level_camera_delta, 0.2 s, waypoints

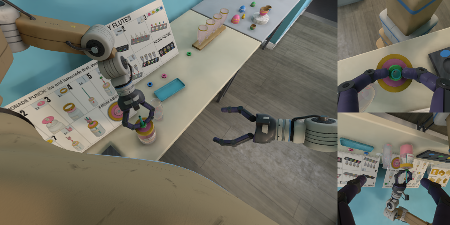R 176 453 196, -81 50 32, -37 0 -93, 99, tips 0 -58 146, 0 57 146. L -95 520 223, 29 85 -44, -84 0 -55, 20, tips 0 21 130, 0 -16 132. Base. Camera 662, 0 88 47, 100 0 0

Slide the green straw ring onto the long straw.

R500500500500500500501t500500500i500500500 L500495500500500500516t500509501i500488500 B500500500
